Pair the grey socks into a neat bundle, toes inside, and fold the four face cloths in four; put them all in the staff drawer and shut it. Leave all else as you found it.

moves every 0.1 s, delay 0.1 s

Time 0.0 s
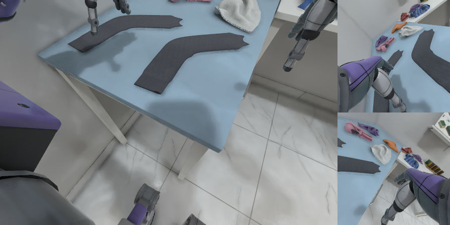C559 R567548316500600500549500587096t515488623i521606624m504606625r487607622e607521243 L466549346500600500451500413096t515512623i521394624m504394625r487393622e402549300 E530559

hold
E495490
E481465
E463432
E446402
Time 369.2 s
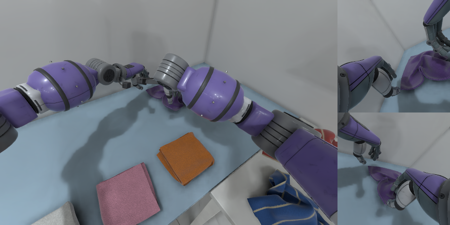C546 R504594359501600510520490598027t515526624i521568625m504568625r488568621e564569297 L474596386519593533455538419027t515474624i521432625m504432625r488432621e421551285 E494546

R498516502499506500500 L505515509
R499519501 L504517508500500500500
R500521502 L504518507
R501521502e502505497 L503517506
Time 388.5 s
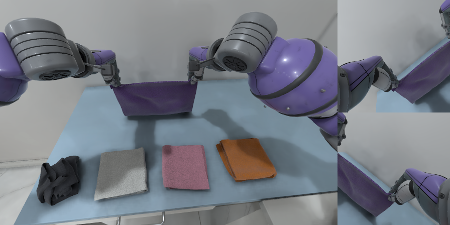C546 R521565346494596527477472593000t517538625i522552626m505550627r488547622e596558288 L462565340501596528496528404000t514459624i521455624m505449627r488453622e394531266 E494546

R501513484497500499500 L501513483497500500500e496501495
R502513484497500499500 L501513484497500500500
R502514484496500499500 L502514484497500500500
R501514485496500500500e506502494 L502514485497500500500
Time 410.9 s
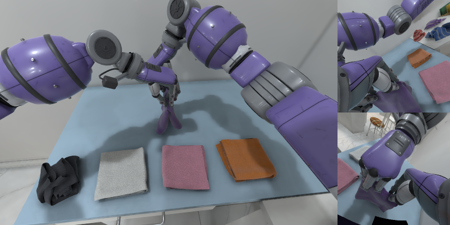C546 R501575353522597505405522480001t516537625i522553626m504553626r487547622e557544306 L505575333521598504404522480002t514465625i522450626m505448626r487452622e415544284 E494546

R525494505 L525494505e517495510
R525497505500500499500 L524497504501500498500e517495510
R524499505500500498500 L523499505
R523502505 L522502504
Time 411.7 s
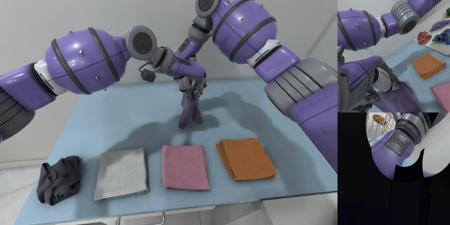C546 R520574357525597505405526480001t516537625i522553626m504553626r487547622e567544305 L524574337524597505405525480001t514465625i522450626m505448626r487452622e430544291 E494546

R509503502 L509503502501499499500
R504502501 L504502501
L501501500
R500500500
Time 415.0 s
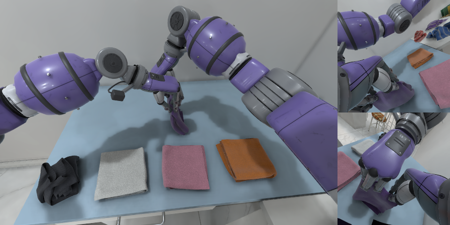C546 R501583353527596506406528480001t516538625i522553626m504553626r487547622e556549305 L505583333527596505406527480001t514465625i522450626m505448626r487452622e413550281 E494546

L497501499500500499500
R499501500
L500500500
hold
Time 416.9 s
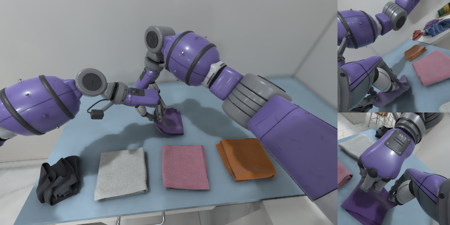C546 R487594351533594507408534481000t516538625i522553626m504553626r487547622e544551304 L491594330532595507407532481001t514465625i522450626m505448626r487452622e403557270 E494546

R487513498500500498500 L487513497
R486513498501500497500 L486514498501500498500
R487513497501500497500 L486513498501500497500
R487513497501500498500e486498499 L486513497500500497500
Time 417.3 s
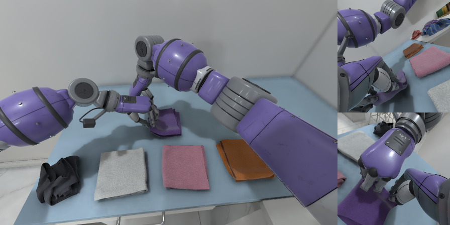C546 R481600349536593508409537481000t516538625i522553626m504553626r487547622e537552303 L486600329535593508409536481001t514465625i522450626m505448626r487452622e401561265 E494546

R486514497501500498500e485495499 L486513497500500497500
R487513498501500497500e484494498 L487514497
R489512498e484497498 L488513498501500498500
R490511498501500498500e486497497 L490511498501500498500
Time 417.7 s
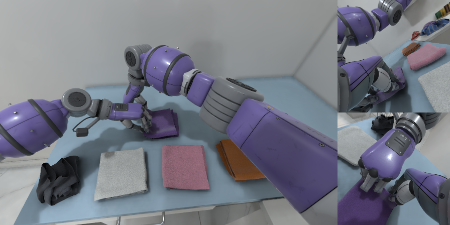C546 R476605348540591508411541482000t516538625i522553626m504553626r487547622e530550302 L480605328539592508410539481001t514465625i522450626m505448626r487452622e399565261 E494546

R493509499e488497498 L493508498500500498500
R495506499500500499500e491498498 L495506499
L498503500
hold
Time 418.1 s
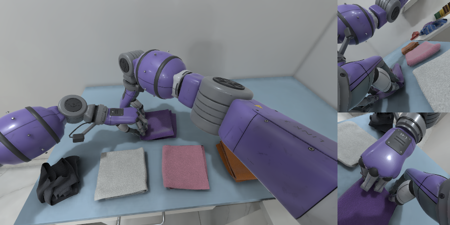C546 R473609347542590509411543482000t516538625i522553626m504553626r487547622e526549301 L477608327541591508411542482001t514465625i522450626m505447626r487452622e399566259 E494546

hold
hold
Rt504533483i497479490
Rt502524489i498488494m500496496r500505500 Lt504474489i498512495m499505496r500496500
Rt500504497i499502498m500506499r500512500 Lt502493497i499496499m499494499r500487501
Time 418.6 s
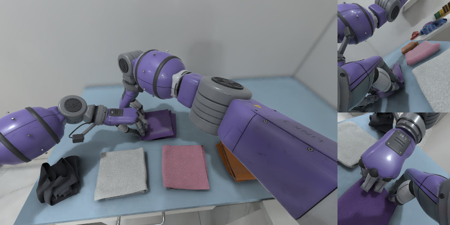C546 R473609347542590509411543482000t516538625i522553626m504553626r487548622e526549301 L477608327541591508411541482002t514465625i522449626m505447626r487451622e399566259 E494546

Rt499490500i499512499m500511499r499519500 Lt501508499i499486500m499486500r500484501
Rt500487500i500513499m500513500r500517501 Lt501510499i499484499m500487499r501490499
Rt500486501i500512499m500510500r500510500 Lt501512500i499485499m500490499r501492499
Rt500494500i500505500m500504500 Lt500505500i499494499m500497499r500494499
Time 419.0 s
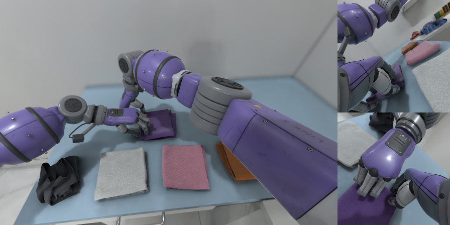C546 R473609348542590509411543482025t515527624i521567625m504567625r487567622e526549301 L477608327541591508411542481025t515473624i521433625m504433625r488437621e399566259 E494546

Rt500499500 Li500499500
Ri500498500 Lt500499500i500502500r500498500
Lt500495499i500499500m500499500r500502500
Ri500499500 Lt501491499i500501500m500501500
Lt501488497i500504499
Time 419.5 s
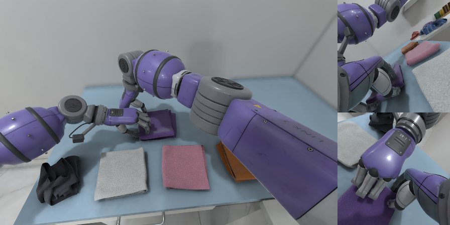C546 R473609347542590509411543482027t515526624i521567625m504568625r487568622e526549301 L477608327541591508411542481026t515472624i521431625m504432625r487433621e399566259 E494546

Lt501489498m500502500
Lt500494499m500502500r500502500
Lt500500501
Lt499503501i500500501r500503500
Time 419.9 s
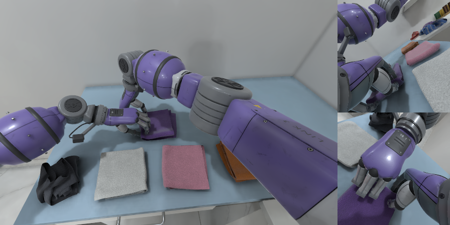C546 R473609347542590509411543482027t515526624i521567625m504568625r487568622e526549301 L477608327541591508411542481012t516462622i521435624m504434625r487436621e399566259 E494546

Lt499504501i500499501
Lr500502500
R499499500 L500499500t500503501i500499500
R498494500500500501500 L499494500t500503501
R496488500500500503500 L497488500500500502500i500499500
R496481500499500504500 L495482499500500503500
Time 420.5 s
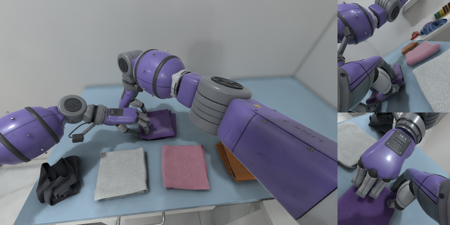C546 R473607347541591509411542482027t515526624i521567625m504568625r487568622e527548301 L477607327540591508411541481018t515467624i521434625m504434625r487438621e398565259 E494546

R498476500499502505500e511489506 L493477499499498504500t500506501m500498501r500494500
R503471501499507507500 L490474498499495505500
R509469502499511509500 L489473497498493506500e486475495
R514470502499512510500 L488475496498492506500t500502500
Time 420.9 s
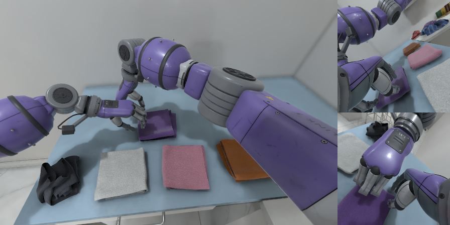C546 R472596348533594505407533488027t515526624i521567625m504568625r487568622e536545304 L473597327534594509409535476024t515472625i521433625m504433625r487433621e394556258 E494546

R517473502499513509500 L486478496498492506500
R518480502500514508500 L485483495498491505500
R518487501501513508500 L486487496499491503500
R520490500502514508500 L486489496499490502500
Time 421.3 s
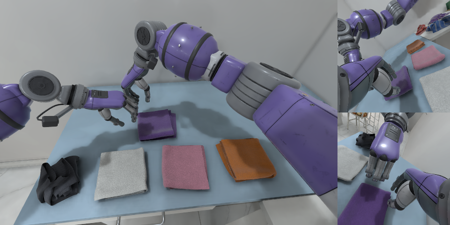C546 R479586348521598500402520507027t515526624i521567625m504568625r487568622e553546306 L467588325525596510411527464026t515473625i521433625m504433626r487432621e389549253 E494546

R521492498503514507500 L487489496499490501500
R521493497503514507500 L486490496499490500500
R522493496503513506500 L486491496500490500500
R524494495503513506500 L486492496500489501500
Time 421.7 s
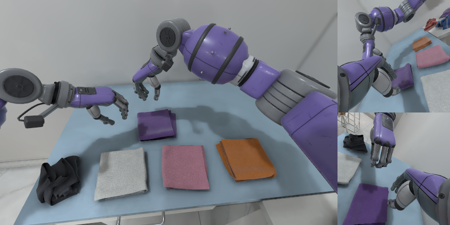C546 R488583347510600501404509528027t515526624i521567625m504568625r487568622e569549303 L461584323522597513417525450026t515474625i521433625m504433626r487432621e385545247 E494546

R525494494503514507500e538504487 L487493496499490501500
R527495492503514507500 L487493497499490501500
R529496491503514507500 L486494497499489501500
R530497491502513506500 L487495496499489501500
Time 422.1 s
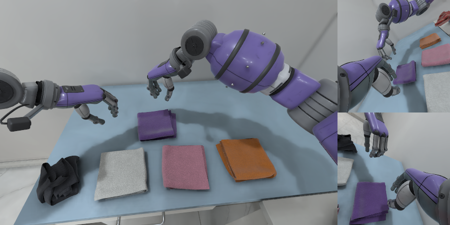C546 R499580345500600506412497547027t515526624i521567625m504568625r487568622e586552297 L455581322518597515426524437026t515474625i521433625m504433626r487432621e382542241 E494546

R531497490502513506500 L487495496500490501500
R532497489503514507500 L487496496500490501500
R533498488503514507500 L487497496499490500500
R530499490503512505500 L489498496499491500500
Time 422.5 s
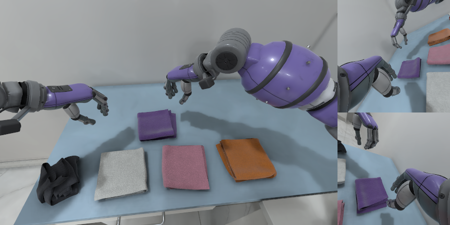C546 R512578341491599511424486564027t515526624i521567625m504568625r487568622e601553286 L449579320515597517436523426026t515474625i521433625m504433626r487432621e380539235 E494546

R526500491502510504500 L490499497500492501500
R520500493501508504500 L492500498500494501500
R513500495501505502500 L495500499499496500500
R506501498
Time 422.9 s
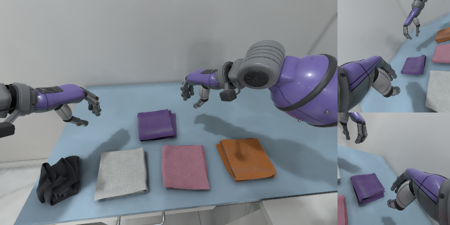C546 R522578337487598515435480574027t515526624i521567625m504568625r487568622e610553277 L445578319512598518445522420026t515474625i521433625m504433626r487432621e379538232 E494546

R502500500 L499501500
R500500500500500500500
R500500500
hold
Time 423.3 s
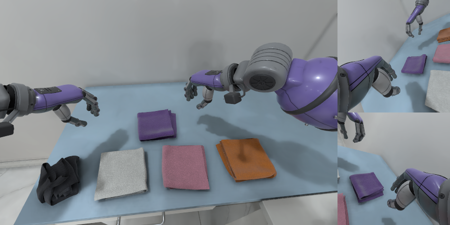C546 R523578337487598516436479574027t515526624i521567625m504568625r487568622e610553277 L444579319512598517445521419026t515474625i521433625m504433626r487432621e379538232 E494546

B499500500
B492501500
B480503500
B467505499
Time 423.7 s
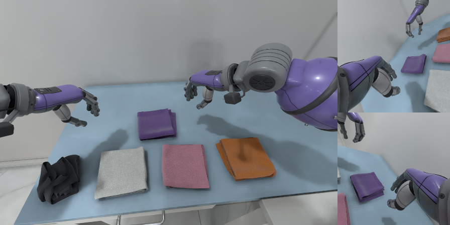C546 R523579337487598515436480574027t515526624i521567625m504568625r487568622e610553276 L444579318512598517445521419026t515474625i521433625m504433626r487432621e379538231 E494546

B456507499
L500498497 B448509499
B442509499
B438510499
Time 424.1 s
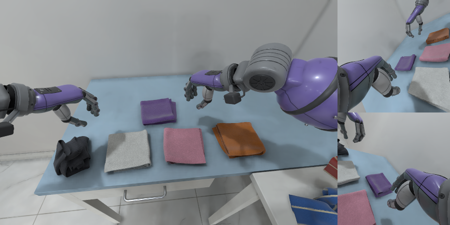C546 R523578337487598516436479574027t515526624i521567625m504568625r487568622e610553276 L444579318512598517445521419026t515474625i521433625m504433626r487432621e380538231 E494546

B437510499
B438510499
B444509499
B449508499
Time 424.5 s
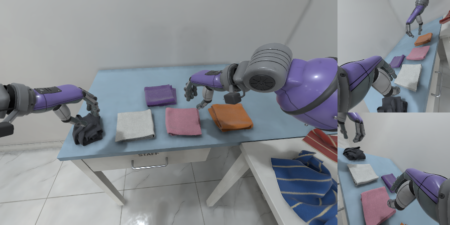C546 R523578337487598516436479574027t515526624i521567625m504568625r487568622e610553277 L444578319512598518445522419026t515474625i521433625m504433626r487432621e379538232 E494546

B459506499
B469505500
B482503500
B493501500
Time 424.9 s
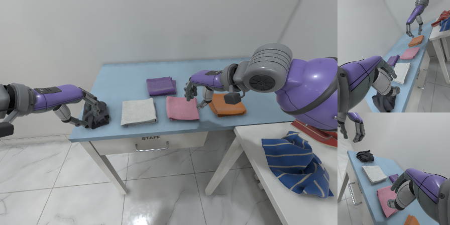C546 R523578337487598516436479574027t515526624i521567625m504568625r487568622e610553278 L444578319512598518445522419026t515474625i521433625m504433626r487432621e379538233 E494546

hold
hold
hold
hold
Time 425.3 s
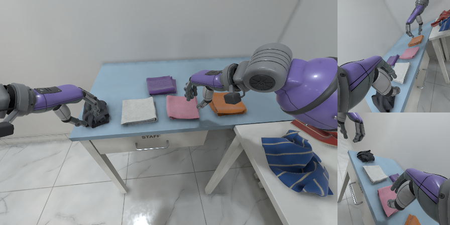C546 R523578337487598516436479574027t515526624i521567625m504568625r487568622e610553277 L444579319512598517445521419026t515474625i521433625m504433626r487432621e379538232 E494546

hold
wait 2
E505497
E517491
E525487
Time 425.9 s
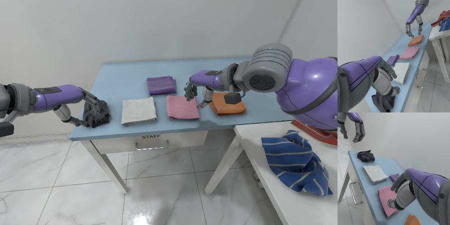C546 R524578337487598516437479575027t515526624i521567625m504568625r487568622e610553276 L445579319513598517444521420026t515474625i521433625m504433626r487432621e380538233 E495546

E522489
hold
hold
hold
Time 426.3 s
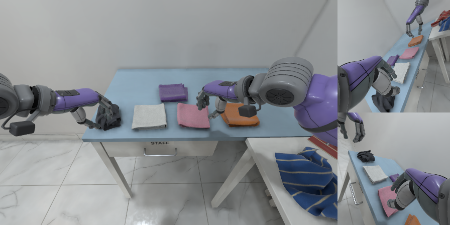C543 R533579334488598517443479580027t515526624i521567625m504568625r487568622e614554266 L453579323514598516438521425026t515474625i521433625m504433626r487432621e380539243 E500543

hold
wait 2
L503504496502499499500t500502500i500498501m500498500r500498500
L506509491503497498500t500507500i500492501m500493500r500493500
L509515486505495497500i500493500
